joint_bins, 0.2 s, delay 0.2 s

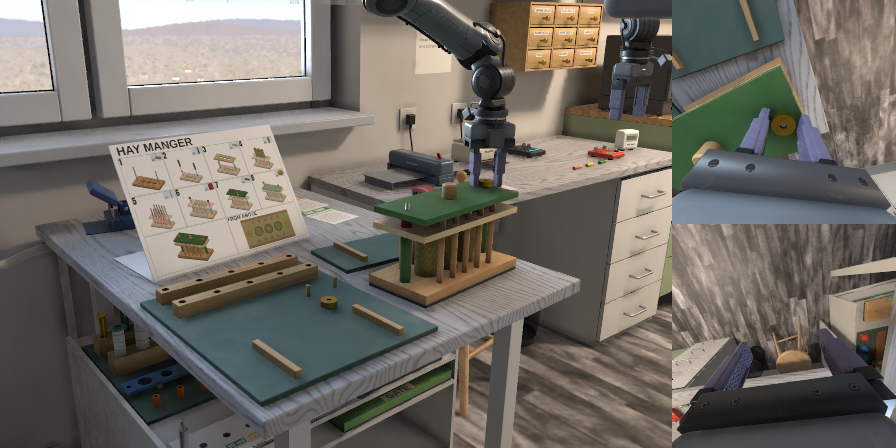R joints 63 73 -85 142 -83 -21 157, 254 -299 1042, 0 0 -100, 0 100 0, 94. L joints 72 43 -114 125 -67 -31 -41, 269 192 937, 0 1 -100, -49 -87 0, 40. Torso joints 579. Base. Camera -606 1207 1253, 78 -55 -30, -58 -81 0

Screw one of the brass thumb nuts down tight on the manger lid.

128 128 128 128 128 128 128 255 120 131 138 127 123 127 211 109 128 128 128 128
